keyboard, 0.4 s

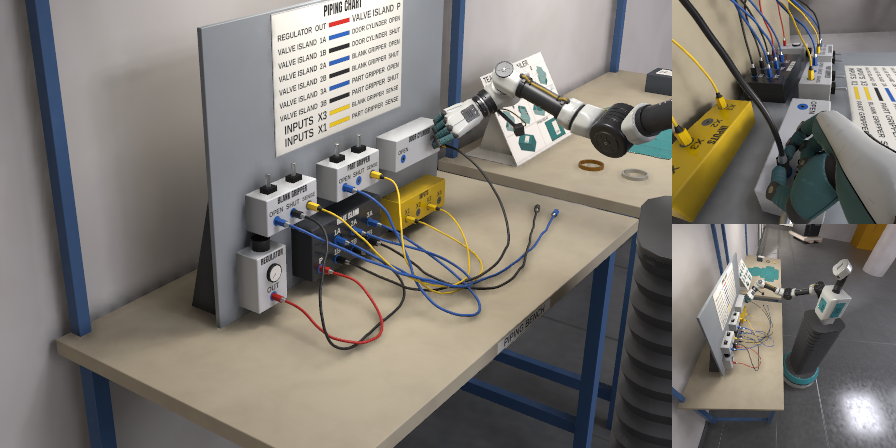R 244 747 2187, -65 67 36, -52 -5 -85, 2, tips 22 34 107, 19 58 108, 7 45 63, -10 43 56, -22 42 51. Base. Camera 963, 0 40 92, 100 1 0

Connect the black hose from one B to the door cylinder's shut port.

> d3 f2 s4 x2 index 0 0 1 ring -1 1 -1
